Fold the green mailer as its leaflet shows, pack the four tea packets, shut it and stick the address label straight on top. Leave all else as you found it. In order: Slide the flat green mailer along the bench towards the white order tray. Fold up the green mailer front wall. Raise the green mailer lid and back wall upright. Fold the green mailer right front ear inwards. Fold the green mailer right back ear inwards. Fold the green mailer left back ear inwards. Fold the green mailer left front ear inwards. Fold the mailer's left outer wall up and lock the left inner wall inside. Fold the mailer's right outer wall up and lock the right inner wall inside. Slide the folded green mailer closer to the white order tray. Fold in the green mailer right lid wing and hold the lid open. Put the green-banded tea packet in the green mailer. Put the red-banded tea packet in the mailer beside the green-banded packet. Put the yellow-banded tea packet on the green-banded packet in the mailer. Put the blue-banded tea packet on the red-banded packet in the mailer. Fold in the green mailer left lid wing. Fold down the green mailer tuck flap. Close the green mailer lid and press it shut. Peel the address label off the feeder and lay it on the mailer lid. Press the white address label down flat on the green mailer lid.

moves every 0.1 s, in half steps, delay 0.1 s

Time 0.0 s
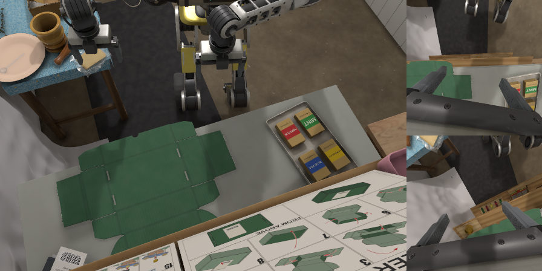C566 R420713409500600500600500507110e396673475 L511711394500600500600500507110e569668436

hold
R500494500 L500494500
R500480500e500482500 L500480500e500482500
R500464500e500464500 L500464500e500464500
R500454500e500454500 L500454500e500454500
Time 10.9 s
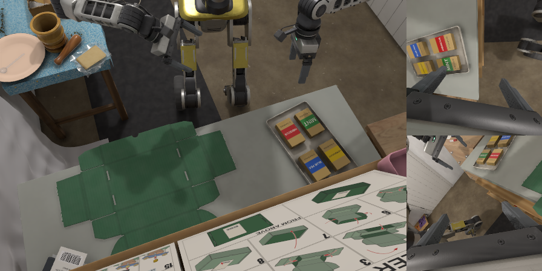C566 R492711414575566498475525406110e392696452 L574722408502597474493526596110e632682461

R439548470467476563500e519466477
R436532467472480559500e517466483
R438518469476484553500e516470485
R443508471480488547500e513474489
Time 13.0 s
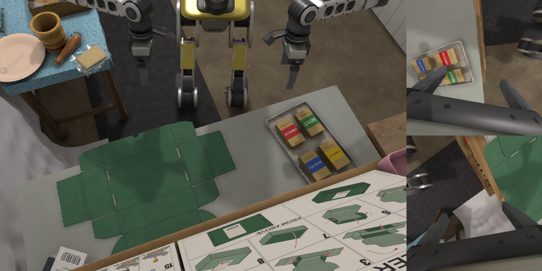C566 R453722406499597474496474403110e394682458 L563722401499597474504526596110e627682449

B500500431
B500500426
B500500422
B500500420
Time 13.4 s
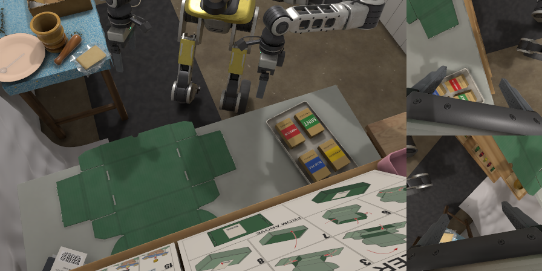C566 R435722420494597475477474406110e387682482 L542722393494597475523526594110e613682427

R499500503 B500500419
B500500420
R500500500 B500500422
B500500425
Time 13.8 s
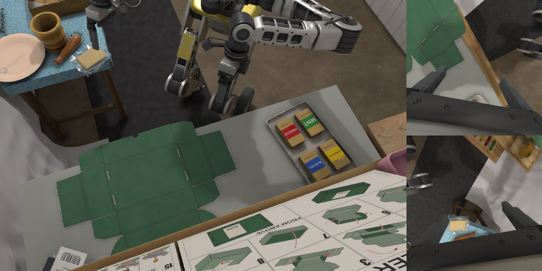C566 R415722444488597477453474416110e386682520 L511722389487597477547526584110e586682400

B500500430
B500500436
B500500444
B500500453
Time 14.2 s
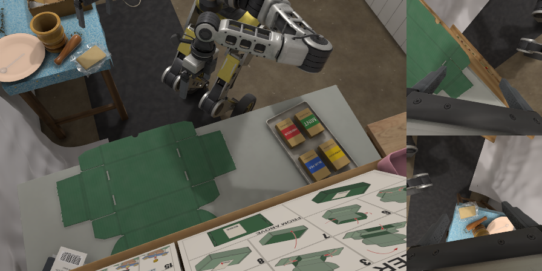C566 R406722462484597480438474426110e390682539 L490722391484597480562526574110e570682390

B500500462
R501500497 B500500472
L502500499 B500500482
R501500497
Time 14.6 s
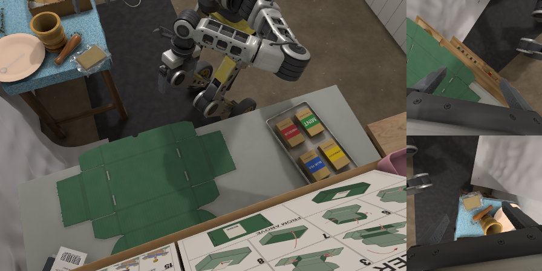C566 R402722475481597482430474434110e396682555 L477722395481597482570526566110e555682384

L502500499 B507500499
B520500501
B535500500
B547500499
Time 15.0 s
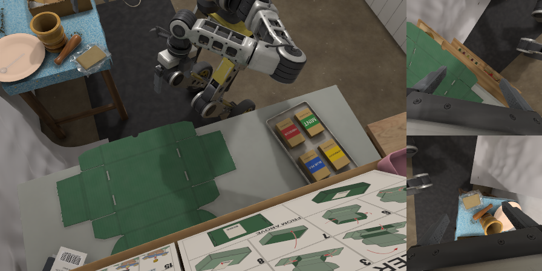C566 R399722474481597482429474434110e393682552 L474722393481596482571527565110e552682381

B556500499
B561500499
B562500500
B560500500
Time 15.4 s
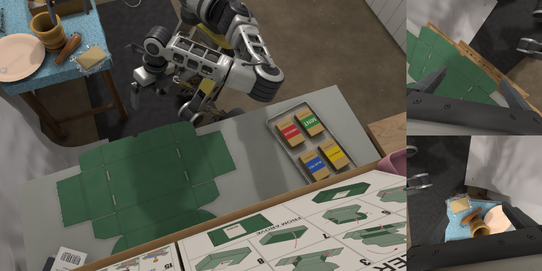C566 R382722458481597482429474434110e377682537 L457722378481596482571526565110e535682366

B555500500
B546500499
B534500499
B521500500
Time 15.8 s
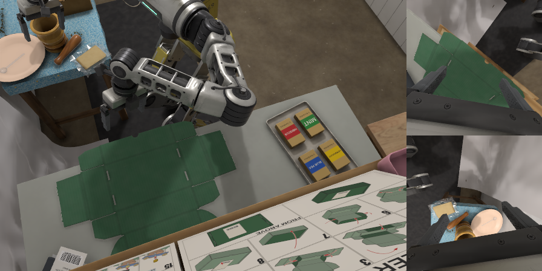C566 R363722441481597483429475434110e357682519 L438722360481597482571526565110e515682347

hold
B500500506
B498500513
B499500522
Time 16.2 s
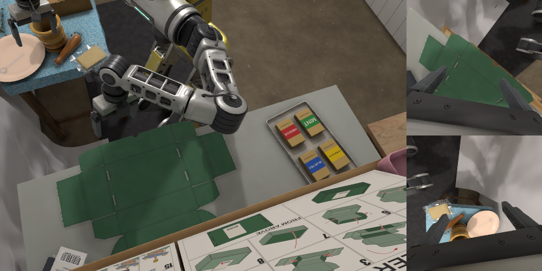C566 R361722438481597482429474434110e355682517 L436722358481597482571526566110e514682346

R499500498 L501500497 B500500531
B501500539
R501500497 B501500546
B501500553
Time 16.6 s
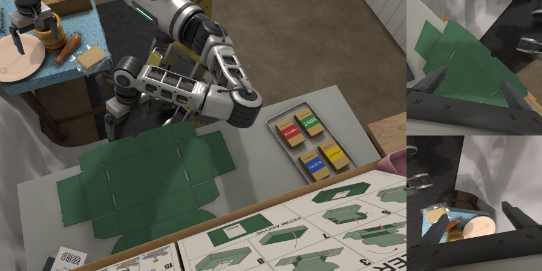C566 R364722429483597481435474428110e352682507 L446722355483596480565526572110e525682351

B500500560
B500500566
B500500571
L502500499 B500500575
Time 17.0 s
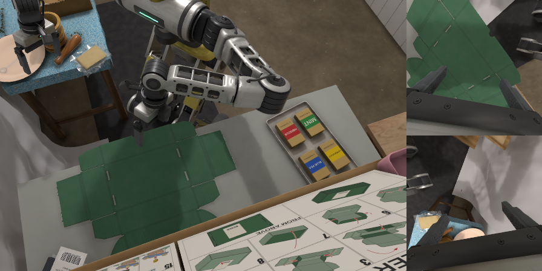C566 R374722408487597478451474417110e345682478 L469722352487596477549526583110e550682366

B500500578
B500500581
B500500583
R502500499 B500500584
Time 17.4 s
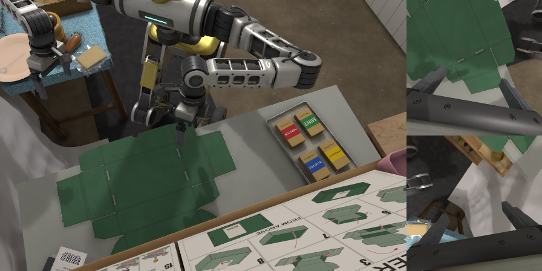C566 R388722389492597476469474408110e345682456 L492722354492596475531526591110e567682381

B500500584
B500500583
B500500581
B500500579
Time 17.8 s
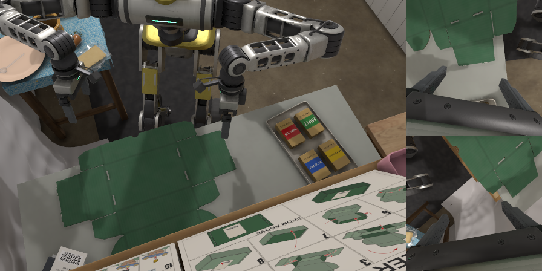C566 R413722369499597474495474403110e355682417 L523722364499596474505526596110e588682414

B500500575
B500500571
B500500566
R498500501 B500500560
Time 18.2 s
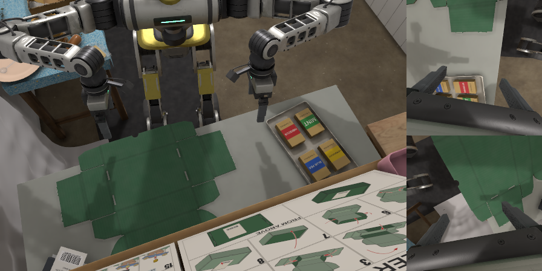C566 R433722359504597475514474404110e365682399 L542722376504596474486526595110e595682434

B500500553
B500500546
L497500499 B500500539
B500500531
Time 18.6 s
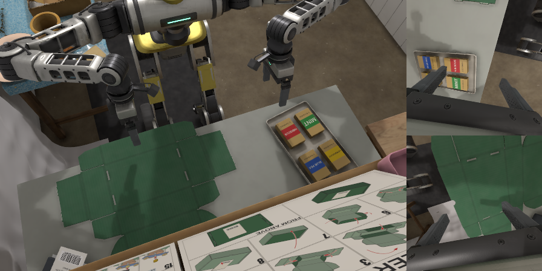C566 R452722354508597476531474408110e379682379 L556722389508596475469526591110e599682458

B500500523
R497500499 B500500514
hold
L499500498
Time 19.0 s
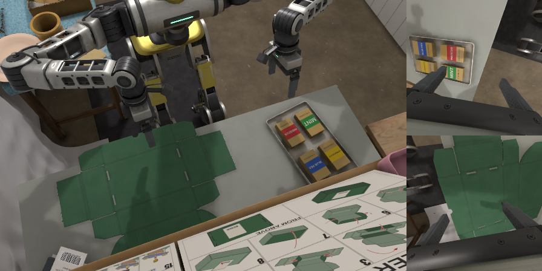C566 R459722353510597476536474410110e383682375 L561722394510596476464526589110e599682463

hold
hold
hold
R479510480500500500489 L483510479500500500490
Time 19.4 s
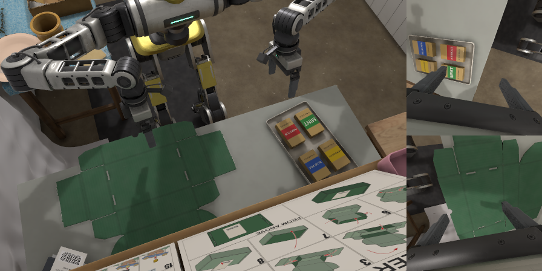C566 R459722353510597476536474410110e383682375 L561722394510597476464526589110e599682463

R457520457500500500474 L466520458500500500474
R439530438500502500500 L450530438500502500500
R434534431500502500485 L442532430500502500485
R429536429 L441536427
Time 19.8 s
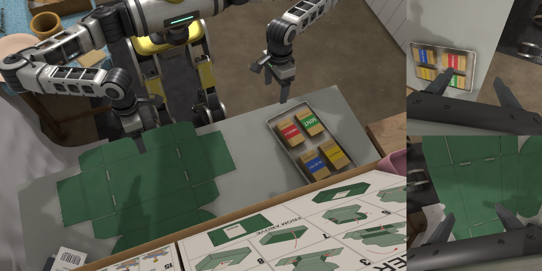C566 R451726345510597476536474410084e378686378 L554726386510597476464526590084e596681453

R428536427500502500484 L440536425500502500484
R429534429 L441534427e451500420
R429534429498502501485 L441534427498502501485e446502424
R428534427 L441534427
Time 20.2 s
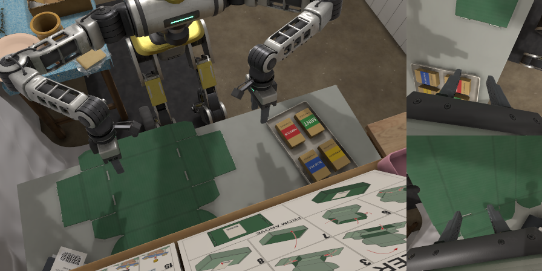C566 R434735328510597477535475410040e371693383 L540734368510597476465526590039e584681431

R428534427500502500484 L440536425498502501484
R428534427 L440536425
R431534428498502501487e506504493 L441534427500502500487
R433532430e511500489 L442532428
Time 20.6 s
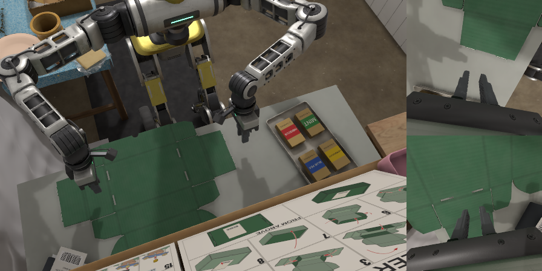C566 R419742312509597477534475409009e371695383 L527742352509597476466526591009e570685416

R435530433498500501492 L445532431498502501492
R444528445 L456526444
R460520460500502500500 L469520459
R480508478 L482510477
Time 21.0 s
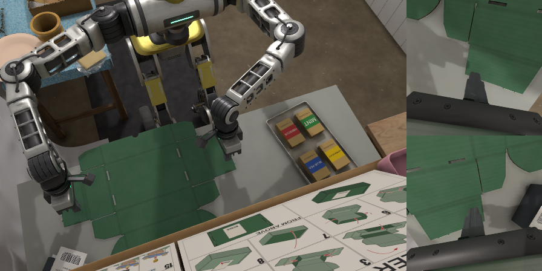C566 R407748300509597476533475409000e374696380 L518748340509597476467526591000e559689409

hold
hold
hold
R500516500 L502514499
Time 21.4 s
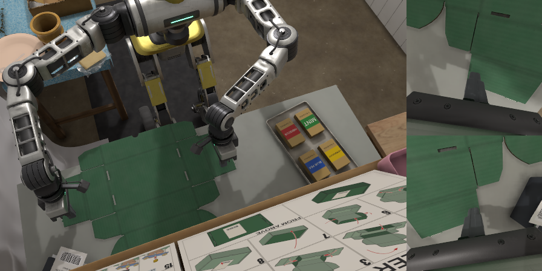C566 R404749297509597476533474409000e376696378 L515749337509597476467526591000e556690407

R500532500 L501530497
R498540501 L502538499
R499534503 L500534500
R501520502 L500522500
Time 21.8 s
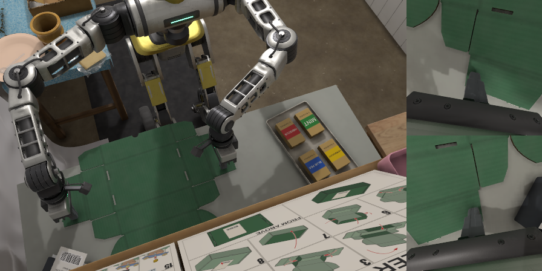C566 R404755297509597476533474409000e375698378 L516755337509597475467526591000e556694407

R503512503 L503512501
R513512512 L511512511
R525512525 L525512525
R540514540 L539512538
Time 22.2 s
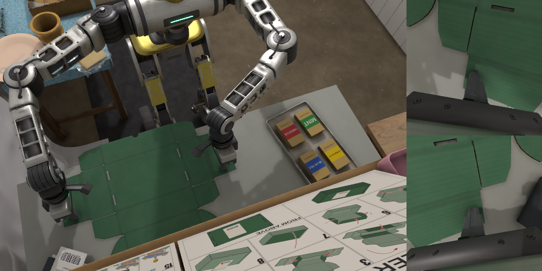C566 R405755298509596474532473409000e374698380 L517755338508596474467527590000e559693408

R550514549 L549514547
R557514557 L556514555
R560514560 L560514560
R562514564 L563514561
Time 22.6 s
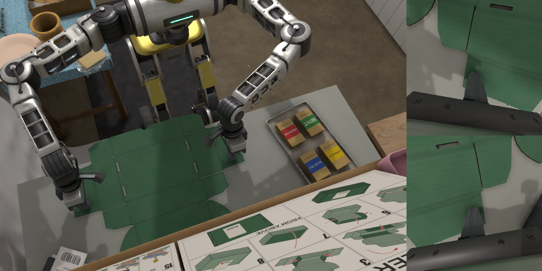C566 R413755307509596474532473409000e372698382 L524755346508596474467527590000e568692413

R559514563 L563514561
R556514560e499496503 L560514558
R552514555e502492499 L555514553
R546514546 L546514546e535498540
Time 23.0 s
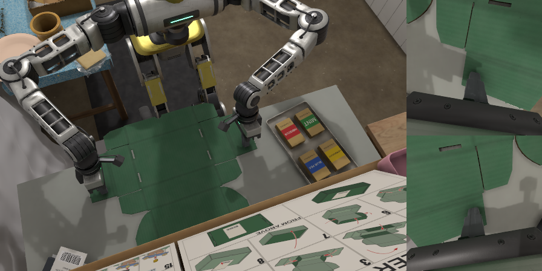C566 R425755318509596474532473409000e370698384 L536755358508596474467528590000e581691424

R536514537 L538514537e525496531
R522514523 L524514523
R511510513 L511510513504500500500
R510490509507498497500 L504492509499500513500
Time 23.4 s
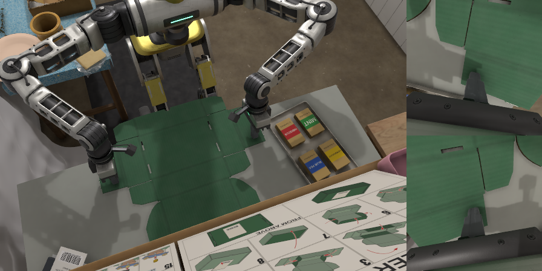C566 R432755325509596474532473409000e370697383 L543755365508596474467527590000e587690431

R517468510510498494500 L499474513494502528500
R536460516510500492500 L493464520491502536500
R557472525512500491500 L486468529489502539500
R578486534513498490500 L479482540489500539500
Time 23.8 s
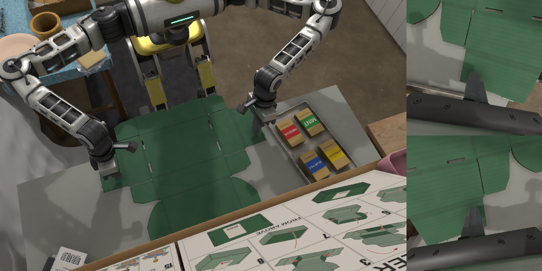C566 R436750328512597480532477408000e372696382 L542751368492595470463525590000e593691439

R592494543515498490500 L477490550489500539500
R600498547515498490500 L474494553489502539500
R602500546515498490500 L474496553489502539500
R601498544513498489500e554490463 L474498553489500539500
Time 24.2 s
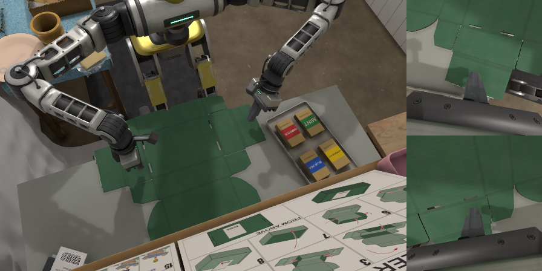C566 R454748336519598491532485406000e380694375 L537748378466586463457521588000e600697456

R599498545513498489500 L473498556489500539500
R600498547515498488500 L473498556489502539500
R599500545515498488500 L473498556489502539500
R596506542515498488500 L474500553489502539500
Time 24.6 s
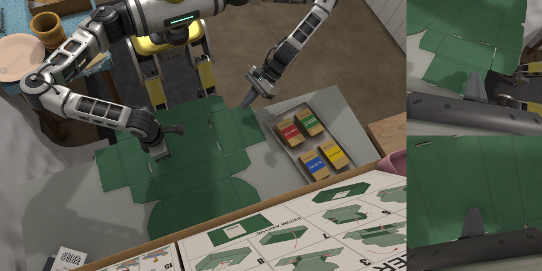C566 R478748347528596502532493406000e396693366 L531747391441567456452515587000e603704477

R593514539513498490500 L475504551489502539500
R576520530512498491500e555510481 L476516544489502539500
R557518520508498493500e542506488 L478526537489502537500
R530512510 L483536528490502534500
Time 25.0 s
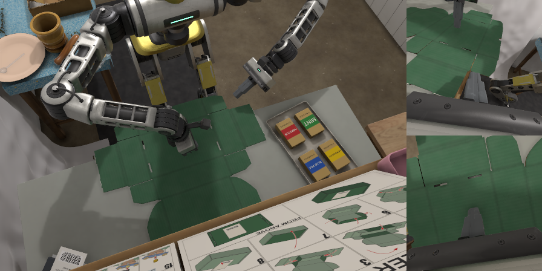C566 R496751355534593512533500406000e408695362 L526749401424544452450508586000e601707489

L485544521490502534500
L486546519490500534500
L485546517491500532500
L491530510494500522500
